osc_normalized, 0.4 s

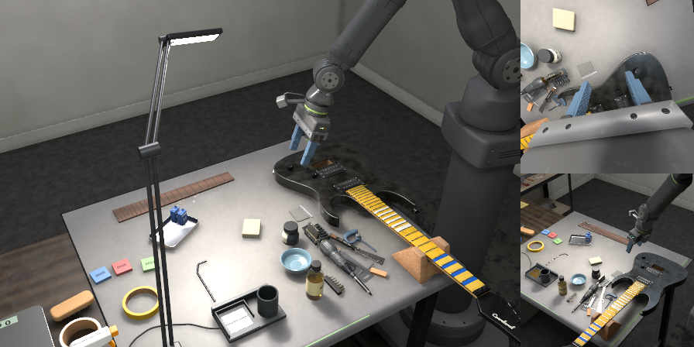R 538 -24 143, 31 4 -95, 14 -99 0, 64. Camera 894 1127 967, -17 -79 -59, -98 22 -1

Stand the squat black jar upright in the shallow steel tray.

[0.100, 0.496, -0.184, 0.035, -0.163, 0.085, -0.17]
